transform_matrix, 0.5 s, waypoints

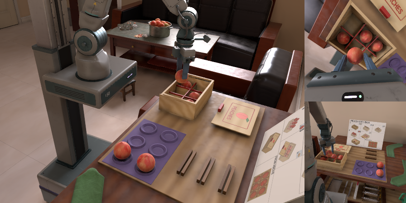R 448 81 924, 0 1 -100, 65 -76 0, 53. Camera 718 -858 1401, -33 77 -54, 91 41 4
matrix: 0.763 0.647 0.002 0.448 0.647 -0.763 0.005 0.081 0.005 -0.003 -1.000 0.924; gripper: 0.053

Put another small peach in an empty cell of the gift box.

matrix: 0.760 0.650 0.000 0.448 0.650 -0.760 0.003 0.081 0.002 -0.002 -1.000 0.884; gripper: 0.051
